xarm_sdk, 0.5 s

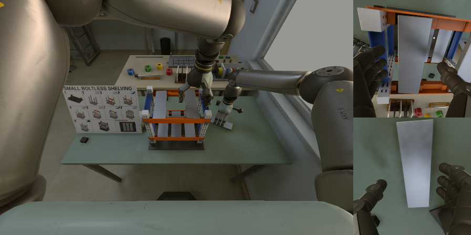R 623 -295 787, -1 0 -100, -89 45 1, 86, tips 0 -53 145, 23 51 147, 0 51 147, -23 50 147. L 512 -75 1054, 0 10 -99, -3 99 10, 86, tips 0 52 145, 23 -51 146, 0 -51 147, -23 -50 147. Base. Head 0 52. Camera 131 -3 1417, 62 0 -79, 0 -100 0
right.set_servo_cartesian([622.9, -294.9, 786.8, 179.5, -0.5, -116.6])
right.set_gripper_position(580)
right.move_thumb(0.0, -53.0, 145.2)
right.move_index(23.0, 51.2, 147.0)
right.move_middle(0.0, 50.7, 146.7)
right.move_ring(-23.0, 50.3, 147.0)
left.set_servo_cartesian([511.8, -74.7, 1054.4, 174.0, 0.4, -178.3])
left.set_gripper_position(577)
left.move_thumb(0.0, 52.5, 145.1)
left.move_index(23.0, -51.0, 146.4)
left.move_middle(0.0, -50.8, 146.7)
left.move_ring(-23.0, -50.3, 147.0)
base.move(0.0, 0.0, 0.0)
head.move(-0.1, 51.6)

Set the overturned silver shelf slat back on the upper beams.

right.set_servo_cartesian([623.0, -294.7, 786.8, 179.6, -0.6, -116.6])
right.set_gripper_position(581)
right.move_thumb(0.0, -52.9, 145.4)
right.move_index(23.0, 51.6, 146.9)
right.move_middle(0.0, 50.6, 146.7)
right.move_ring(-23.0, 50.6, 147.0)
left.set_servo_cartesian([510.9, -75.3, 1039.6, 174.4, 0.3, -178.8])
left.set_gripper_position(468)
left.move_thumb(0.0, 42.2, 145.1)
left.move_index(23.0, -41.9, 146.4)
left.move_middle(0.0, -41.7, 146.7)
left.move_ring(-23.0, -42.3, 147.0)
base.move(-0.1, 0.0, 0.0)
